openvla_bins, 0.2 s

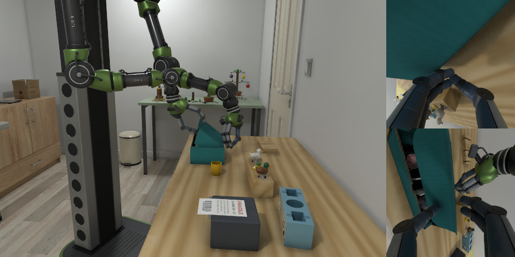R 23 -14 1181, 75 66 10, 66 -71 -23, 37, tips 0 -28 146, 12 26 147, -12 26 147. L 161 70 1192, -20 94 -26, 79 31 53, 0, tips 0 7 145, 12 -2 146, -12 -3 146. Base. Camera 423, 1 -97 -24

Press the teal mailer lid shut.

130 131 129 131 120 159 31 128 143 124 128 115 126 128 114 126 128 128 128 128 128 128 0 128 128 128 128 128 128 128 128 128 128 128 128
